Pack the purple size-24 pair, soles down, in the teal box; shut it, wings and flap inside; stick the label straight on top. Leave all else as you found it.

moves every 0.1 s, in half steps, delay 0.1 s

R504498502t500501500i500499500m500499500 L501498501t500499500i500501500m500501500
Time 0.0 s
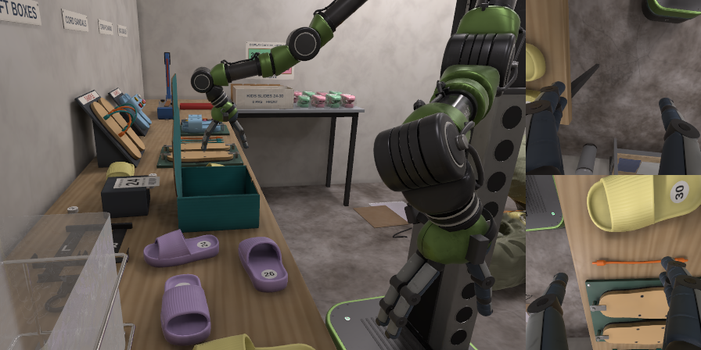C519 R465580565500600500403500477126t500425646i512574647m488574647e530494566 L556580351500600500597500523127t500575645i512426647m488426647e589502414

R500498506497494503500t500509500i500491500m500491500 L501496504500506503500t500491500i500509500m500509500
R494498511495486507500t500512500i500488500m500488500 L501494510498514507500t500488500i500512500m500512500
R486498520492472512500t500511500i500489500m500489500 L501494516495528515500t500489500i500511500m500511500
R482498527491460516500t500510499i500490499m500490499 L499490523495542521500t500489500i500511500m500511500
R477494534488448519500t500503500i500498500m500498500 L498480534493554525500t500497500i500502500m500502500
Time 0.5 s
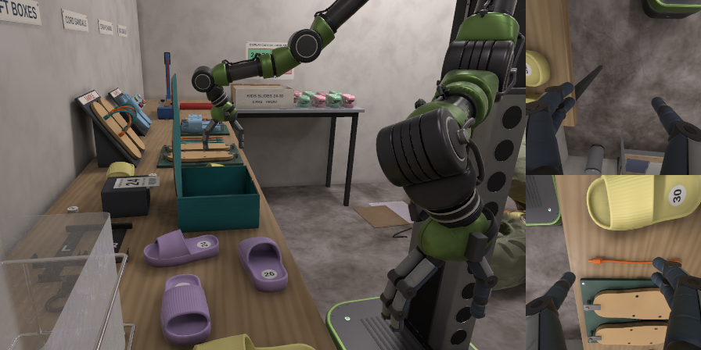C519 R463580567495600496406494465104t500439646i512560647m488560647e532497567 L556579352494600499599506511105t500562646i512440647m488440647e592507420

R477490540486440520500t500513501i500491501m500491501 L495464548493562525500t500487501i500510501m500510501
R482486546485436519500t500502500i500499500m500499500 L491448562492564524500t500499500i500501500m500501500
R489482550486432518500t500511501i500491501m500491501 L488436573492564518500t500489501i500508501m500508501
R499474552486432515500t500498499i500502499m500502499 L488434573492556515500t500502499i500498499m500498499
R507466556488430514500t500497499i500501499m500501499 L489440566494548511500t500494500i500504500m500504500
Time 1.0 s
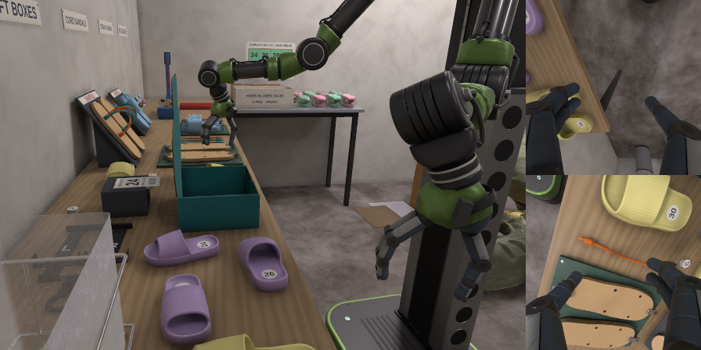C519 R459576576487597481435477428089t500447646i512554647m488554647e539503571 L553569365478598500592521466090t500553646i512446647m488446647e603517436

R517458558489432512500t500495499 L491448559497538508500t500505499i500498499m500498499
R524450557492434510500 L491454553498534507500
R528450550494442508500 L490448560498538510500
R527452543497450505500 L487438576497548511500
R526456535497460503500 L485424591495556512500
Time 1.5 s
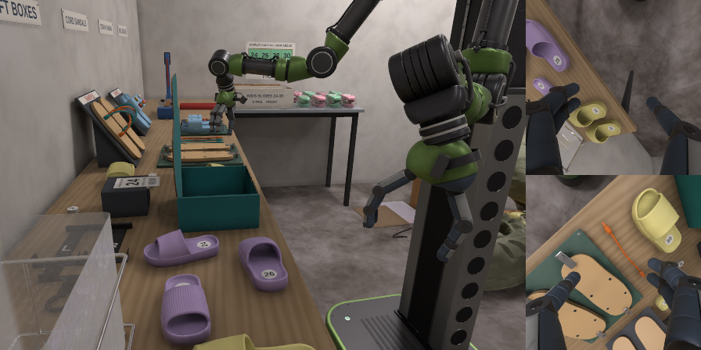C519 R463568585491595471467470410094t500444646i512555646m488555646e548509575 L551560376473596504580525445095t500556646i512445647m488445647e608520446

R525458531498466504500 L485416603494564514500
R529452533498464504500 L486410607493568517500
R535436539500456506500 L487410608492570518500
R543416545503446506500 L489410607493570519500
R553400550504438507500 L493414603495568518500
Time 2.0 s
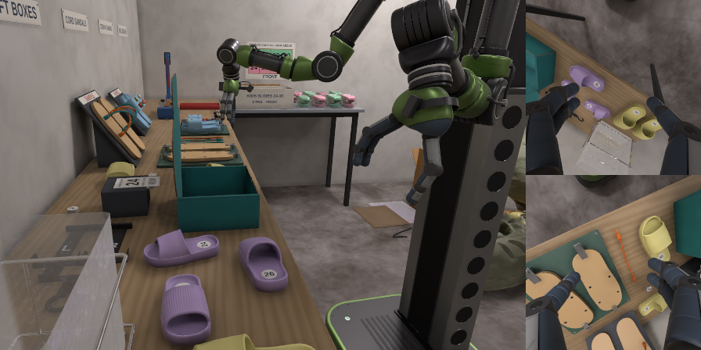C519 R469557592497595469495469405095t500444646i512555646m488555646e554512578 L547542396467593513544527415095t500557646i512445647m488445647e616522456

R557388551507432507500 L496424592495560515500
R560382551507430507500 L499436576496550514500
R558380550512430508500 L500454554498534510500
R557380551514430506500
R555388553515432508500 L501490513500508503500
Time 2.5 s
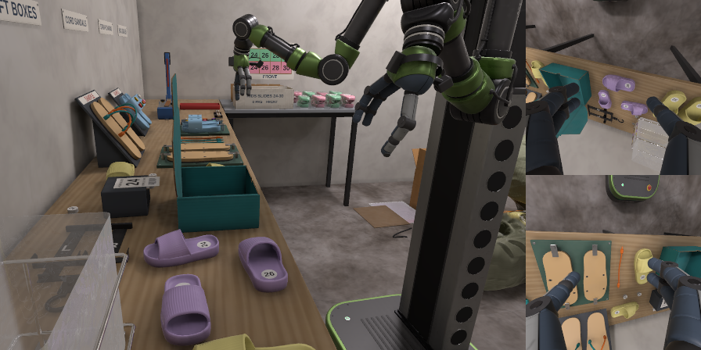C519 R480535603504597475540475412095t500444646i512555646m488555646e559514580 L546530411465591521513527405095t500557646i512445647m488445647e620523460

R551396554517436507500
R544412549517444507500
R537428542515454505500 L503498500
R527450530510466505500
hold
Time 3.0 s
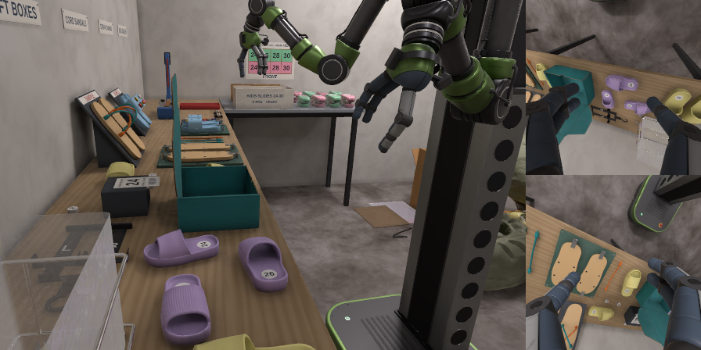C519 R488518612507599487571486431095t500444646i512555646m488555646e560514583 L546530412464591522511527404095t500557646i512445647m488445647e621523460

hold
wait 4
R504498499
R504496499 L504498499
hold
R504496499
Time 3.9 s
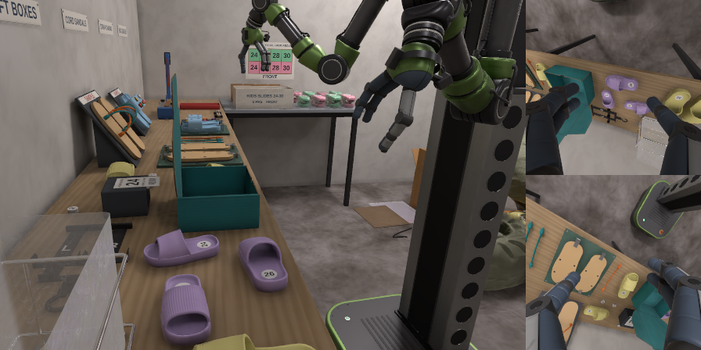C519 R489516613507599488573487433095t500444646i512555646m488555646e560514584 L547530412464591522511527404095t500557646i512445647m488445647e621523460

R504498499
L503500500
hold
Rt500501500i500499500m500499500
Rt500502500i500498500m500498500
Rt500510501i500492501m500492501
Rt500503500i500497500m500497500
Rt500510500i500491500m500491500
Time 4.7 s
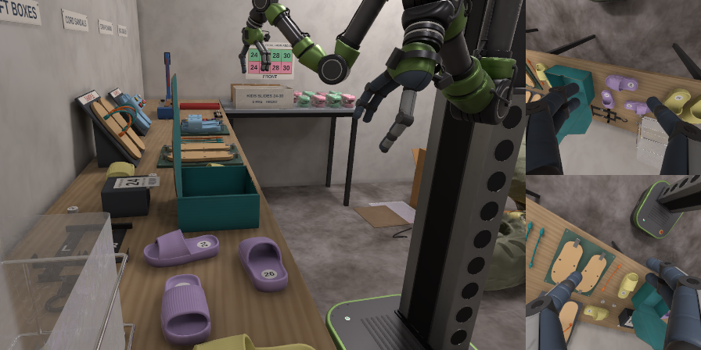C519 R489516613507599488573487433084t500450646i512550647m488550647e560514584 L547530412464591522511527404095t500557646i512445647m488445647e621523461

Rt500498500i500501500m500501500
Rt500497500
hold
hold
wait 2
B502502500
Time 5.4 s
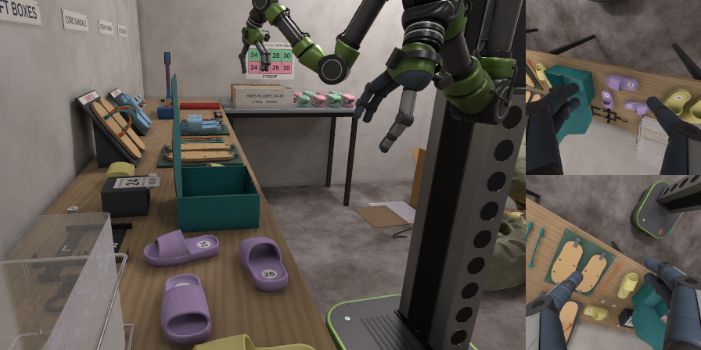C519 R489516613507599488573487433087t500447646i512551647m488551647e560514584 L547530412464591522511527404095t500557646i512445647m488445647e621523461

B508509499
B516518497
R499498493501500499500 B524526496
B531533496
B538540495
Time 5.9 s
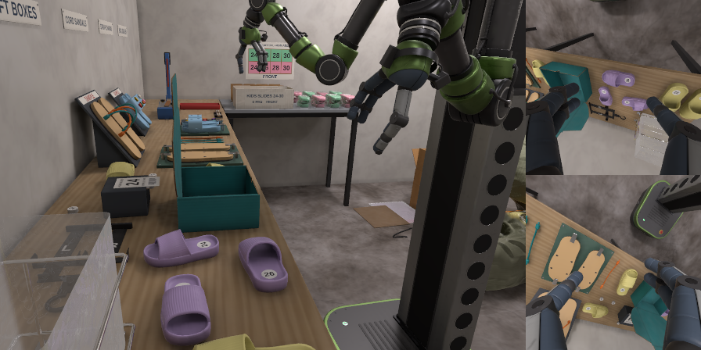C519 R484516603507599488573487432087t500447646i512551647m488551647e554514572 L539530401464591522510527404095t500557646i512445647m488445647e613523449

B542545494
B545548493
B546550494
R504498502 B546550494
B544548494
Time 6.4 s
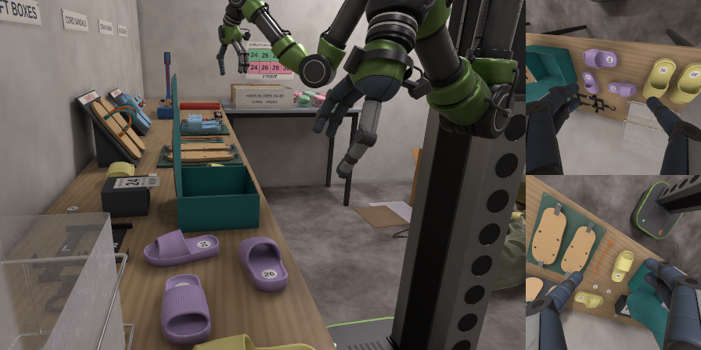C519 R468516576507599488571487431087t500447646i512551647m488551647e538514544 L519530373465591523508527404095t500557646i512445647m488445647e595523419

B542544493
B537539494
B532534496
B525527497
B517518497
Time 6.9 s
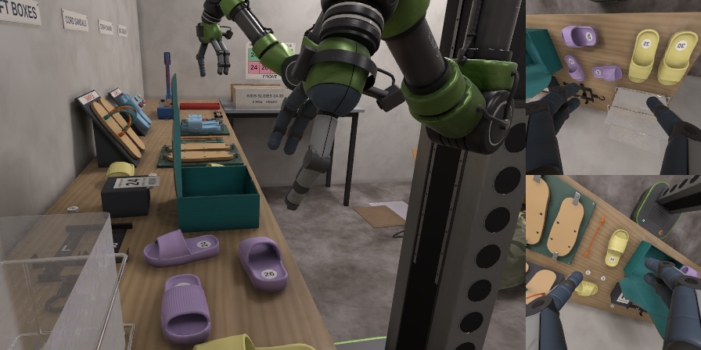C519 R455516554507599489570487429087t500447646i512551647m488551647e525514523 L502530350466591524507527404095t500557646i512445647m488445647e579523396

B508509498
hold
hold
hold
hold
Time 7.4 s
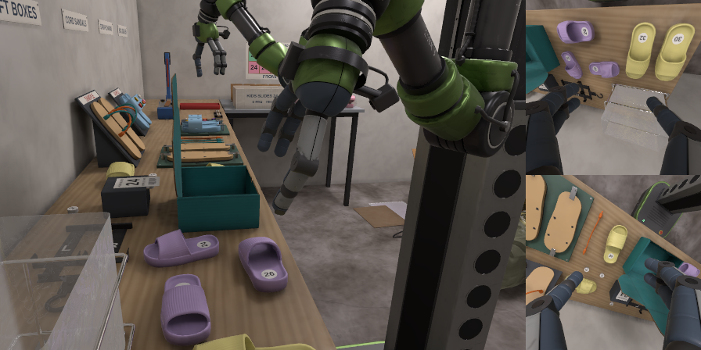C519 R455516554507599488569487429087t500447646i512551647m488551647e524514520 L502530350465591523506527404095t500557646i512445647m488445647e578523394

hold
hold
hold
hold
hold
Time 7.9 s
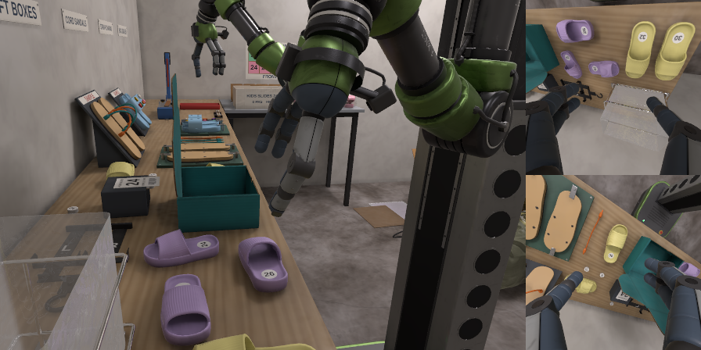C519 R454516553507599488569487429087t500447646i512551647m488551647e523514520 L501530349466591523506527404095t500557646i512445647m488445647e577523394

hold
hold
hold
R503500495
R509512474499496501500
